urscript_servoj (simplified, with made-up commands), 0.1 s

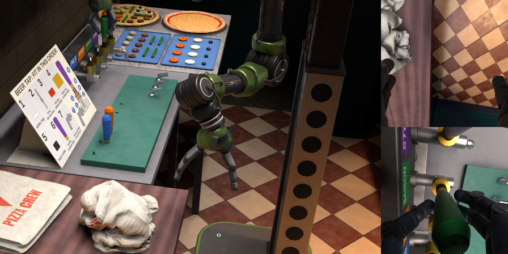R joints 15 35 60 16 -64 148, 698 -362 204, -10 -4 -99, -97 -23 10, 24, tips 0 -21 145, 12 21 146, -12 19 147. L joints 60 -12 115 -36 -110 -66, 183 516 167, 10 17 -98, -100 -1 -10, 126, tips 0 75 145, 12 -74 147, -12 -74 147. Torso joints 812. Base. Camera 107 1697 994, 9 -86 -50, -99 -14 6
right: servoj([0.2576, 0.6048, 1.0472, 0.2879, -1.1243, 2.5912])
right: rq_move(206)
right: set_thumb([0.000, -0.021, 0.145])
right: set_index([0.012, 0.021, 0.146])
right: set_middle([-0.012, 0.019, 0.147])
left: servoj([1.0441, -0.2175, 2.0053, -0.6274, -1.9259, -1.1502])
left: rq_move(0)
left: set_thumb([0.000, 0.075, 0.145])
left: set_index([0.012, -0.074, 0.147])
left: set_middle([-0.012, -0.074, 0.147])
set_torso([0.812])
set_base([0.000, 0.000, 0.0000])

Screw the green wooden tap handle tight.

right: servoj([0.2600, 0.7173, 0.8568, 0.4508, -1.3333, 2.0123])
right: rq_move(195)
right: set_thumb([0.000, -0.024, 0.145])
right: set_index([0.012, 0.022, 0.146])
right: set_middle([-0.012, 0.023, 0.147])
left: servoj([1.0449, -0.2173, 2.0049, -0.6273, -1.9253, -1.1508])
set_base([0.000, 0.000, -0.0003])
